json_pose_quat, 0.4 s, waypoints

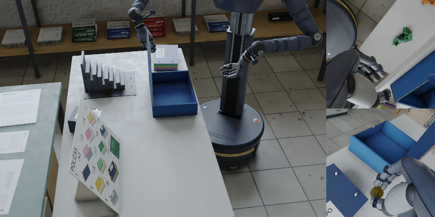R 353 -397 938, -9 22 -97, 71 70 9, 18, tips 15 30 124, 24 63 126, 6 64 125, -10 43 56, -22 41 51. L 389 42 916, 33 -92 -21, 7 -20 98, 24, tips 15 -28 124, 21 -66 125, 4 -66 125, -12 -67 122, -28 -69 109. Base. Camera 2092 494 2046, -71 -34 -62, -42 91 -2
{"right": {"position": [0.353, -0.397, 0.938], "rotation": [0.084, -0.377, -0.918, -0.086], "gripper": 0.018, "thumb": [0.015, 0.030, 0.124], "index": [0.024, 0.063, 0.126], "middle": [0.006, 0.064, 0.125], "ring": [-0.010, 0.043, 0.056], "little": [-0.022, 0.041, 0.051]}, "left": {"position": [0.389, 0.042, 0.916], "rotation": [0.619, 0.766, 0.132, 0.108], "gripper": 0.024, "thumb": [0.015, -0.028, 0.124], "index": [0.021, -0.066, 0.125], "middle": [0.004, -0.066, 0.125], "ring": [-0.012, -0.067, 0.122], "little": [-0.028, -0.069, 0.109]}, "base": [0.000, 0.000, 0.000]}

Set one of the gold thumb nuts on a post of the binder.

{"right": {"position": [0.318, -0.311, 0.924], "rotation": [0.080, -0.340, -0.936, -0.038], "gripper": 0.004, "thumb": [0.017, 0.046, 0.119], "index": [0.022, 0.055, 0.123], "middle": [0.006, 0.057, 0.122], "ring": [-0.010, 0.042, 0.056], "little": [-0.021, 0.041, 0.051]}, "left": {"rotation": [0.621, 0.766, 0.128, 0.107], "thumb": [0.015, -0.027, 0.124]}, "base": [0.000, 0.000, -0.001]}
